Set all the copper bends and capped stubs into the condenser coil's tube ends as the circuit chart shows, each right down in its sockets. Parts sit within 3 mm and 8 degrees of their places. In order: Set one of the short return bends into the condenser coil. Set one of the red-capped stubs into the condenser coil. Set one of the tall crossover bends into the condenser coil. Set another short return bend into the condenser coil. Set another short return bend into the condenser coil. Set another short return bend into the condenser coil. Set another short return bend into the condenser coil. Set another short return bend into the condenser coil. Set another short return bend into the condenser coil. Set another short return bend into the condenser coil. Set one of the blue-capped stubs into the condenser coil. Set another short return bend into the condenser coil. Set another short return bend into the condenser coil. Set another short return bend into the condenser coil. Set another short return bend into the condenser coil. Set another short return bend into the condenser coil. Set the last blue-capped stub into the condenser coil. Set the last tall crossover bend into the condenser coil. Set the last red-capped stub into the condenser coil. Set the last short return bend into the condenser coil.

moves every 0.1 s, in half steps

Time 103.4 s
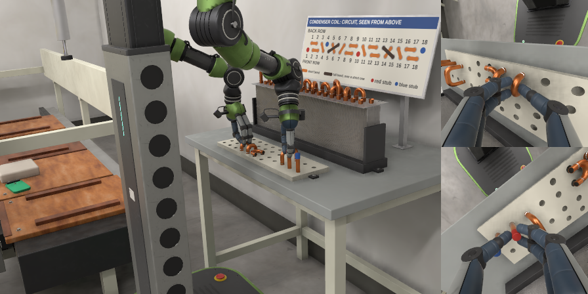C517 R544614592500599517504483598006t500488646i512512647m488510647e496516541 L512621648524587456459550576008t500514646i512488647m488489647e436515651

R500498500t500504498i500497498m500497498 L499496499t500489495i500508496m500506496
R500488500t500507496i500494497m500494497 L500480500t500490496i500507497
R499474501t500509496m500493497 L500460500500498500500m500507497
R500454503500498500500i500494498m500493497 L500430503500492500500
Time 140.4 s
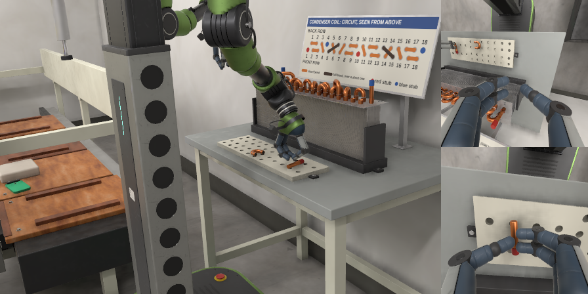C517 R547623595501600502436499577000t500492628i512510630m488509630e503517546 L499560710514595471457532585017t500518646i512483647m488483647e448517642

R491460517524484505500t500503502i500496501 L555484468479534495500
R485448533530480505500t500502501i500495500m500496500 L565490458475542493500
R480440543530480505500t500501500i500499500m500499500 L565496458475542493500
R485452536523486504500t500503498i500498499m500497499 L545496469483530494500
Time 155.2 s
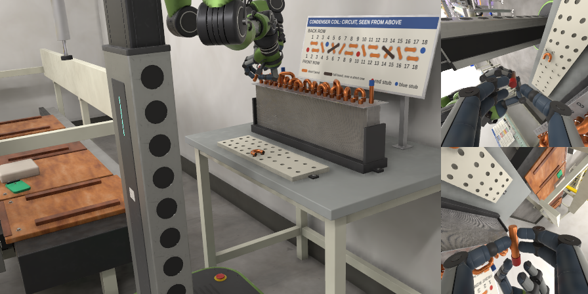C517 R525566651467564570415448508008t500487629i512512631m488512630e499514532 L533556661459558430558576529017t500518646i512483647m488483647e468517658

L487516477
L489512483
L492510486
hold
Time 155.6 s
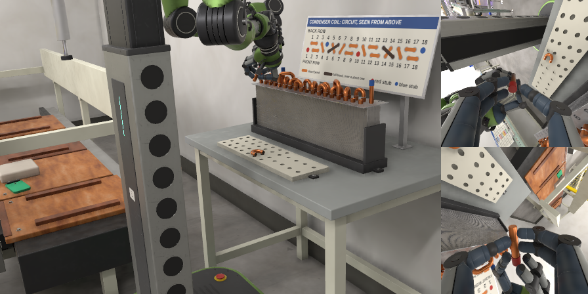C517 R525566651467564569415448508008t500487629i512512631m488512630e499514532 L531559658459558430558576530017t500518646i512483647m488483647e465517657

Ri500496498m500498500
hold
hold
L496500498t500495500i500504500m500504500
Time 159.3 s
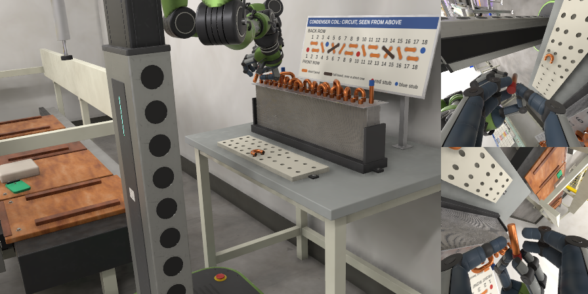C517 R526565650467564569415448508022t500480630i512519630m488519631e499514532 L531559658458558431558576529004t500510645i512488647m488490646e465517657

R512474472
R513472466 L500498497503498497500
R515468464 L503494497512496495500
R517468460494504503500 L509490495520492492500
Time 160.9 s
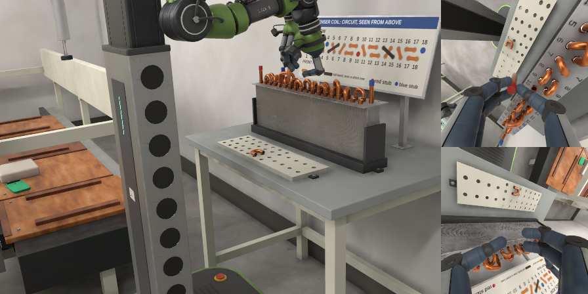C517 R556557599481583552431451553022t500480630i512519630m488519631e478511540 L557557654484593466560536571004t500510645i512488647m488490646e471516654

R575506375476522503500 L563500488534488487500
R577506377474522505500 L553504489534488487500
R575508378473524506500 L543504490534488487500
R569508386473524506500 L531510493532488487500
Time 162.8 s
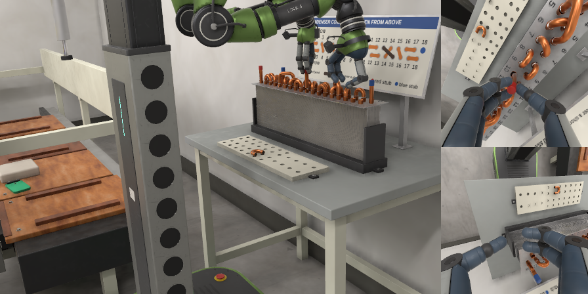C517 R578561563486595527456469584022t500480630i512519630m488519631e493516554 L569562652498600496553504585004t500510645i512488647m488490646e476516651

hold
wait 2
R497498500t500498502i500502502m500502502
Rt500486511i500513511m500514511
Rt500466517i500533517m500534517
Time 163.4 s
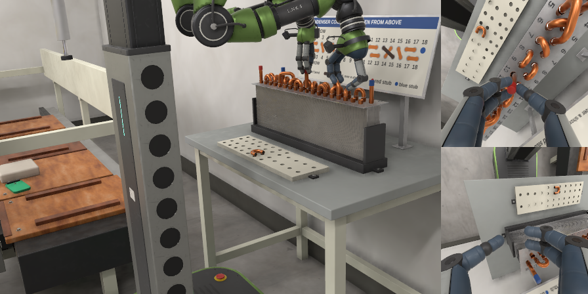C517 R577561563486595527456469584039t500471637i512527638m488527639e493516554 L569562652498600496553504585004t500510645i512488647m488490646e476516651

Rt500454513i500542513m500542513
Rt500462505i500536505m500536505
hold
Rt500491498i500513498m500512498
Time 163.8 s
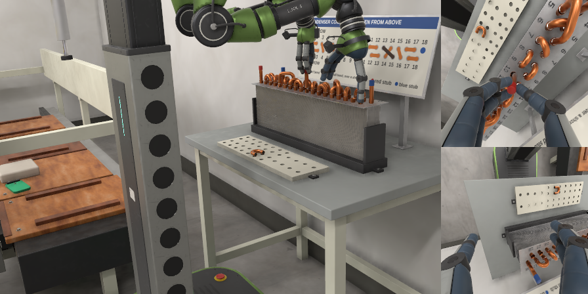C517 R577561563486595527456469584122t500429647i512567648m488568648e493516554 L569562652498600496553504585004t500510645i512488647m488490646e476516651

Ri500507499
hold
Rt500508500i500490500m500492500 L499500499499500501500
Rt500512500i500488500m500488500 L499502499494500503500
Rt500511500i500489500m500489500 L499504499493500504500
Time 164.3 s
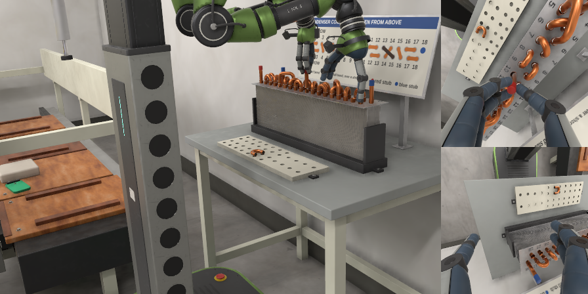C517 R577561563486595527456469584115t500433646i512565647m488565647e493516554 L569562652498600496553505585004t500510645i512488647m488490646e476515651

Rt500511499i500490499m500490499 L500506500
Rt500511500i500489500m500489500 L499506501496500501500
Rt500511500i500489500m500489500 L499506501
Rt500512500i500488500m500488500 L497508500
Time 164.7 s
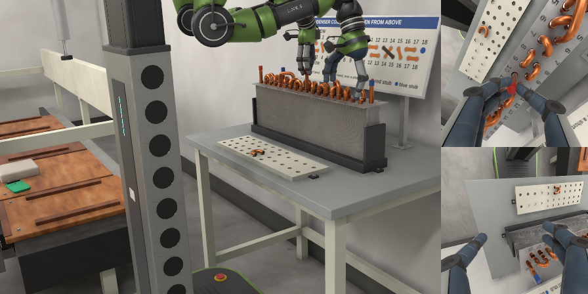C517 R578561563486595527456469584088t500447646i512552647m488552647e493516554 L569563652496600493553508584004t500510645i512488647m488490646e477515651

Rt500512500i500488500m500489500 L497510500
Rt500512500i500488500m500489500 L497512500
Rt500512500i500488500m500488500 L497514500
Rt500512500i500488500m500488500
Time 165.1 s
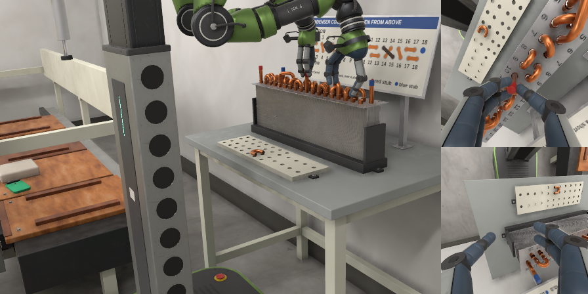C517 R577561563486595527456469584060t500461646i512538647m488538647e493516554 L569565652496600493553508584004t500510645i512488647m488490646e476515651

Rt500512500i500488500m500488500 L497506500
Rt500512500i500488500m500488500
Rt500513500i500488500m500487500
Rt500502499i500498499m500498499
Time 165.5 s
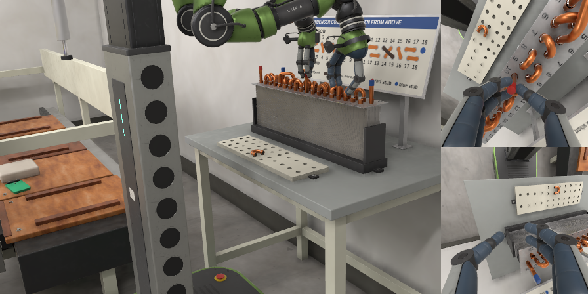C517 R577561563486595527456469584030t500477646i512523647m488524647e493516554 L569566652496600493553508584004t500510645i512488647m488490646e476515651

Rt500506498i500495499m500495499
Rt500501500i500499500m500499500
Rt500505500i500496500m500496500
Rt500505499i500496499m500496499
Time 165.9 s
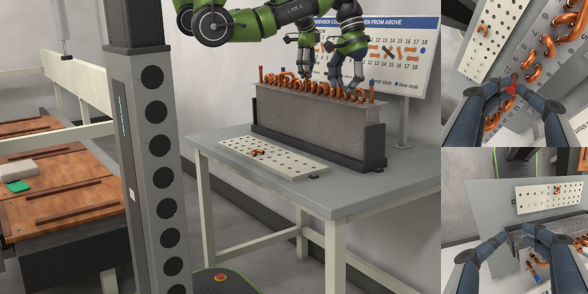C517 R577561563486595527456469584023t500480645i512520646m488520646e493516554 L569566652496600493553508584004t500510645i512488647m488490646e476515651

Rt500502500i500497500m500497500
Rt500501500 Lt500496499
Rt500498501i500502501m500501501 Lt500498500i500503499m500501500
Rt500502500i500499500m500498500 Lt500501500i500499500m500499500
Rt500499500i500499500m500499500 L497500500t500501500i500498500m500498500
Rt500499500 Lt500503499i500497500m500497500
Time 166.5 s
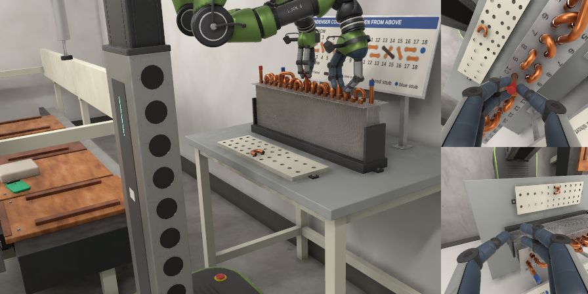C517 R577561563486595527456469584017t500483645i512518646m488517647e493516554 L569566652496600493553508584007t500512646i512486647m488489646e476515651

L497492500t500504500i500496500m500496500
L499482501t500506500i500495500m500494500
L499462501i500498500m500496500
L499444501
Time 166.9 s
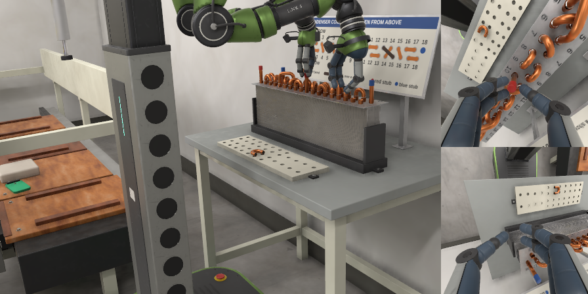C517 R577561563486595527456469584018t500482645i512517646m488517647e493516554 L569565652496600493553508584016t500516646i512482647m488484646e476515651

L497446500i500501500
L497462500
hold
hold
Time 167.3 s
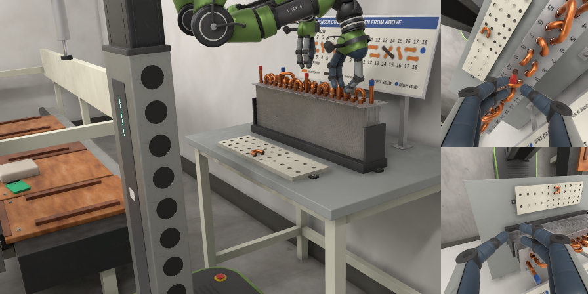C517 R577561563486595527456469584018t500482645i512517646m488517647e493516554 L569557652497600493553508584018t500518646i512483647m488483646e477515651

hold
hold
Lt500501500i500499500m500499501
Lt500511503i500489503m500489504
Lt500530505i500470505m500471505
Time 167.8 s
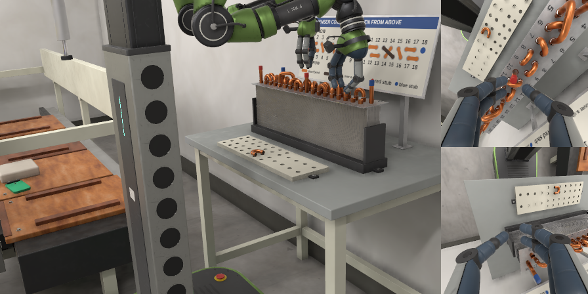C517 R577561563486595527456469584018t500482645i512517646m488517647e493516554 L569557652496600493553508584031t500525648i512477649m488477649e477515651

Lt500546502i500455502m500458502
Lt500543497i500456497m500459497
Lt500529495i500471495m500469495
Lt500513496i500486496
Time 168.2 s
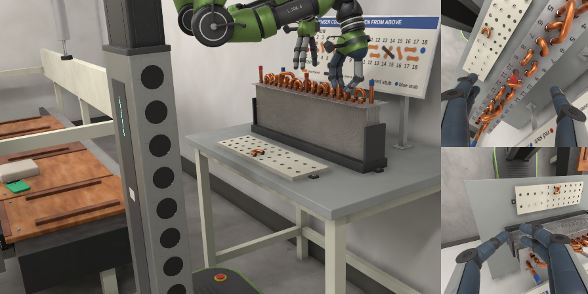C517 R577561563486595527456469584018t500482645i512517646m488517647e493516554 L569557652496600493553508584126t500573647i512429648m488430648e477515651

hold
hold
L497492500t500495499i500505499m500505499
L497486500t500489500i500511500m500512500
L497478500500502500500t500489500i500511500
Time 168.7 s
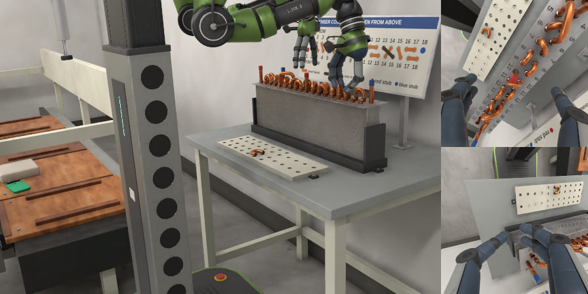C517 R577561563486595527456469584018t500482645i512517646m488517646e493516554 L569557652496600493553508584119t500569646i512433647m488433647e477515651

L497474500500506500500t500489500i500511500m500511500
L496480498500512500500t500489499i500510499m500510499
L490490495501518499500t500490499i500510499m500510499
L483504494501524499500t500489500i500511500m500511500
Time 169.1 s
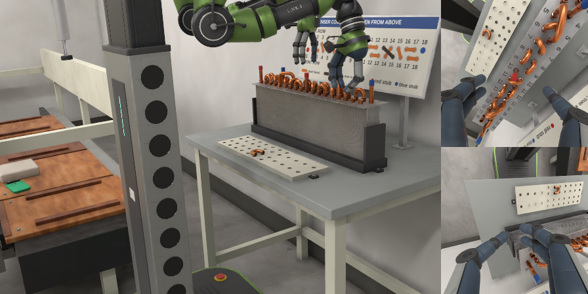C517 R577561563486595527456469584018t500482645i512517646m488517646e493516554 L569553652496600493557508582091t500555645i512447646m488446646e477515651

L475512491501526499500t500488496i500512496m500513496
L469520488500528497500t500487492i500513492m500513492
L464526485500528497500t500487486i500514486m500514486
L457534483500528497500t500488488i500512488m500512488
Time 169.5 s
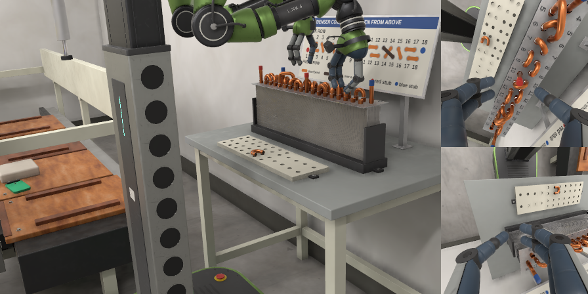C517 R577561563486595527456469584018t500482645i512517646m488517646e493516554 L565556650496600494568507573057t500538637i512464638m488464638e471516651

L451540480501528499500t500489492i500511492m500511492
L448544480501526499500t500489497i500510497m500510497
L446548477501526499500t500490499i500511499m500511499
L444550475500526497500t500498499i500501500m500501500
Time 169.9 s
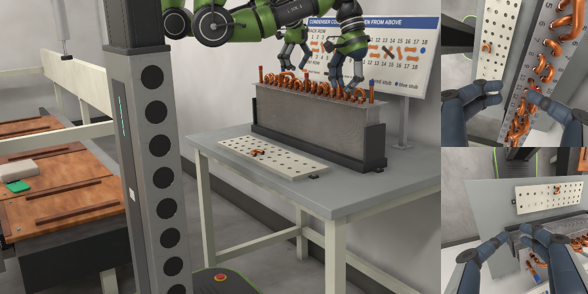C517 R577561563486595527456469584018t500482645i512517646m488517646e493516554 L559562648496600496577506563034t500526630i512475631m488475631e462517652

L444552475500526497500t500496498i500503499m500503499
L444552475500524497500t500497500i500502500m500502500
L443552477500524497500t500497500
L443554477500522497500t500497499i500502499m500502499
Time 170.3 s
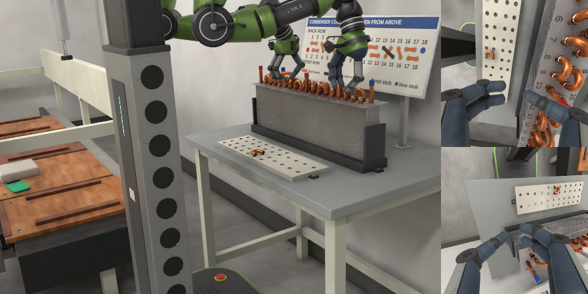C517 R577561563486595527456469584018t500482645i512517646m488517647e493516554 L551570644497600496585505552025t500521629i512479630m488480630e452517654

L444554475500522497500t500500501i500500501m500500501
L446554477501522499500t500498500i500501500m500501500
L446554477501522499500t500498501i500503501m500503501
L446556477501522499500t500499499i500502499m500501499
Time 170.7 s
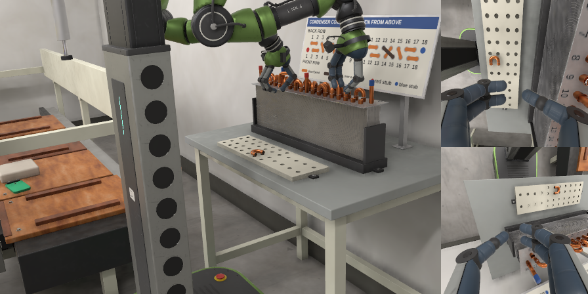C517 R577561563486595527456469584018t500482645i512517646m488517647e493516554 L541579640497600498591503540021t500519629i512481631m488481631e444517657

L446556477499522499500t500499500i500502500m500502500
L446558477499522499500
L448556477499522499500
L450558478500522497500
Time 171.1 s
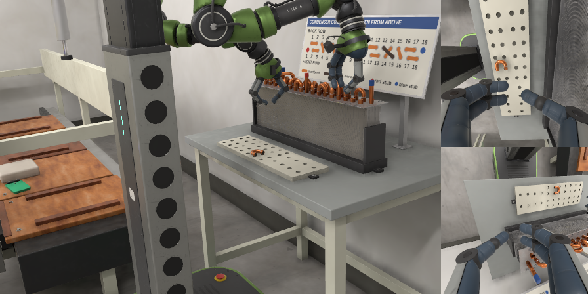C517 R577561563486595527456469584018t500482645i512517646m488517647e493516554 L533588637498600498596503529018t500518629i512483630m488483630e437515660

L450560478500524497500
L451560480501524499500
L453562478501526499500
L455562481501526499500
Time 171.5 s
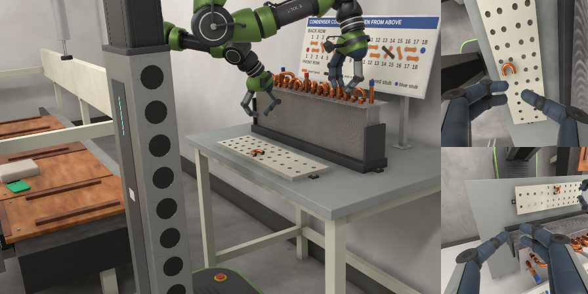C517 R577561563486595527456469584018t500482645i512517646m488517647e493516554 L526598634498600499599502517018t500518629i512483630m488483630e434514663

L460560483500528497500
L464558485500528497500
L469554488500528497500
L476550489500526497500
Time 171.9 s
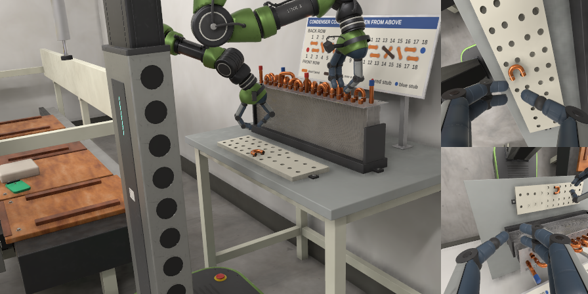C517 R577561563486595527456469584018t500482645i512517646m488517647e493516554 L521606632499600500600501504018t500518629i512483630m488483630e433514664

L485548492500526497500
L490546495
L496546498500512500500
L497542500
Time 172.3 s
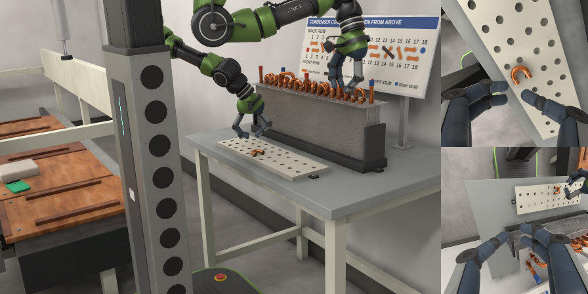C517 R577561563486595527456469584018t500482645i512517646m488517647e493516554 L518614630500600500600500491018t500518629i512483630m488483630e434514664

L499536499
L499528499
L499522499
hold
